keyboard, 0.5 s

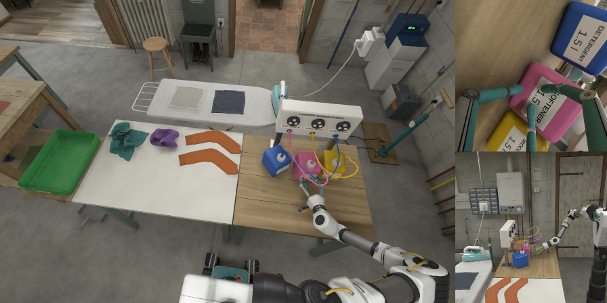R 432 1103 496, 3 44 90, 2 -90 44, 34, tips 0 -22 200, 21 15 201, -20 12 200. Base. Camera 1152, -1 85 53, 100 1 0

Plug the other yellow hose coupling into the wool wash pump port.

> a2 r2 s57 z11 thumb 0 -7 0 index 3 -4 -2 middle -5 3 0
